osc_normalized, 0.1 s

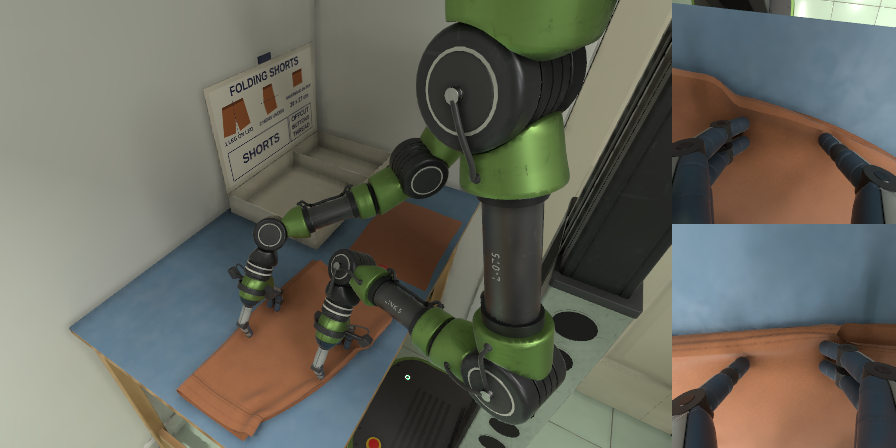R 461 225 20, 0 0 -100, 0 -100 0, 75, tips 0 -46 146, 12 46 147, -12 46 146. L 261 223 20, 0 0 -100, 0 100 0, 75, tips 0 47 146, 12 -45 146, -12 -45 146. Base. Camera 17 638 822, 38 -66 -65, -85 -52 2

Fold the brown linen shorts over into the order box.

[0.000, -0.002, -0.002, 0.000, 0.000, 0.000, -0.20, 0.000, 0.000, 0.000, 0.000, 0.000, 0.000, 0.000, 0.000, 0.000, -0.001, -0.001, -0.004, 0.000, 0.000, 0.000, -0.19, 0.000, 0.000, 0.000, 0.000, 0.000, 0.000, 0.000, 0.000, 0.000, 0.000, 0.000, 0.000]
